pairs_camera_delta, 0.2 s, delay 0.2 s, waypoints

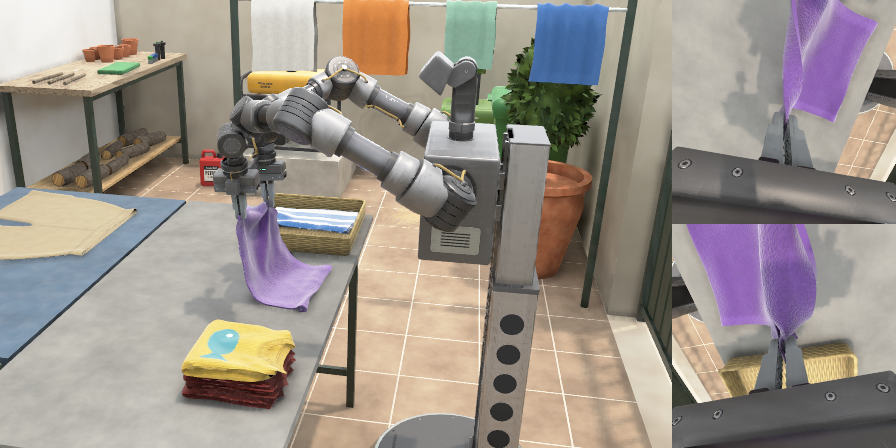R -196 -62 2098, 7 94 33, -98 1 18, 6. L -250 -27 1894, 5 87 49, 98 4 -18, 4. Base. Camera 923, 1 -93 -37

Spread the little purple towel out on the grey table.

R: position x=-37 y=+31 z=+19 rotation rx=+0.5 ry=-0.8 rz=+2.8 grip=-1 | L: position x=-45 y=+38 z=+23 rotation rx=+0.5 ry=-1.6 rz=+2.3 grip=-4 | base forward=+0 left=+0 turn_left=+0.1
